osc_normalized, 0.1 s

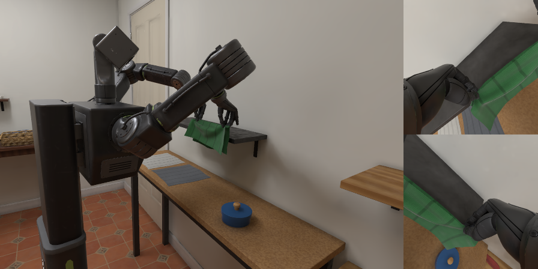R 485 -132 362, 0 0 -100, 100 -9 0, 0, tips 13 31 104, 18 41 105, 3 39 105, -10 38 102, -23 73 92. L 500 57 363, 0 1 -100, -100 8 0, 0, tips 15 -30 104, 18 -41 105, 4 -37 105, -10 -39 103, -23 -40 92. Base. Camera -205 -803 519, 63 75 -20, 77 -64 3

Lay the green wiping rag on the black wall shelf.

[0.052, -0.011, -0.015, 0.000, 0.000, 0.000, 1.00, 0.000, 0.000, 0.000, 0.000, 0.000, 0.000, 0.000, 0.000, 0.000, 0.000, 0.000, 0.000, 0.000, 0.000, 0.000, 0.050, -0.009, -0.018, 0.000, 0.000, 0.000, 1.00, 0.000, 0.000, 0.000, 0.000, 0.000, 0.000, 0.000, 0.000, 0.000, 0.000, 0.000, 0.000, 0.000, 0.000, 0.000, 0.000, 0.000, 0.000]
